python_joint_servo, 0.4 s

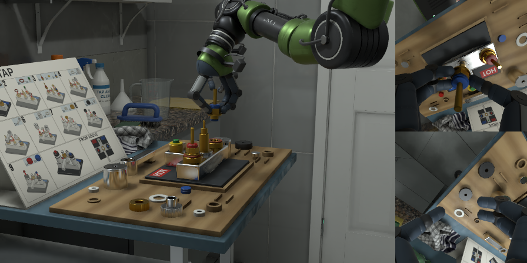R joints 6 6 100 -23 -72 -145, 548 -314 164, 0 0 -100, -75 66 0, 47, tips 0 -33 130, 12 32 130, -12 32 131. L joints -40 8 96 -42 -106 -93, 450 6 159, 0 1 -100, 52 85 1, 19, tips 0 18 129, 12 -18 131, -12 -19 130. Torso joints 821. Base. Camera 52 1174 379, 34 -92 -21, -94 -35 0
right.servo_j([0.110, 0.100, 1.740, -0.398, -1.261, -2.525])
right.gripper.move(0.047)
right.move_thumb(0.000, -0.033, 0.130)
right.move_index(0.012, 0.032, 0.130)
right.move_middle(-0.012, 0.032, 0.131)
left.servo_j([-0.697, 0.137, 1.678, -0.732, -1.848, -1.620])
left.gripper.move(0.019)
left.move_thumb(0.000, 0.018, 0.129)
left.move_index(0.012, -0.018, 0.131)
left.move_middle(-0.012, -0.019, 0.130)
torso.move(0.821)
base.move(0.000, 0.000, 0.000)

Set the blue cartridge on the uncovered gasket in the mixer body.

right.servo_j([0.110, 0.099, 1.743, -0.397, -1.262, -2.525])
right.gripper.move(0.048)
right.move_index(0.012, 0.032, 0.131)
left.servo_j([-0.769, 0.362, 1.244, -0.666, -1.848, -1.286])
left.gripper.move(0.005)
left.move_thumb(0.000, 0.014, 0.126)
left.move_index(0.012, -0.015, 0.129)
left.move_middle(-0.012, -0.015, 0.129)
